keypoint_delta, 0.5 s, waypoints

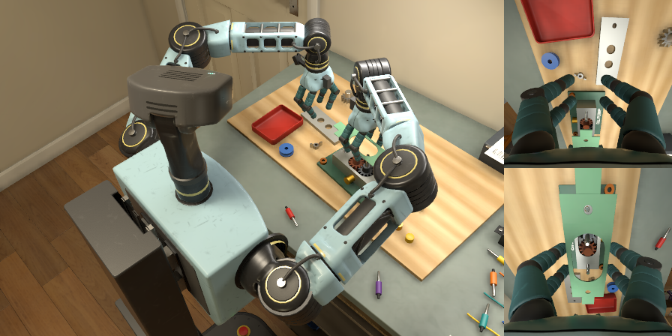R 200 892 846, 0 100 0, -83 0 -57, 54, tips 19 -35 131, 19 36 131, -19 35 131, -19 -35 131. L 97 890 1002, 1 100 0, 82 -1 57, 36, tips 19 26 131, 19 -26 131, -19 -26 131, -19 26 131. Base. Camera 1033, -7 75 66, 100 9 0

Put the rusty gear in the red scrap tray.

R550495428496499498504499503t500503499i500498500m500497500r500503500 L499494497493501495504500502t500497500i500504500m500502500r500496500 B500500500
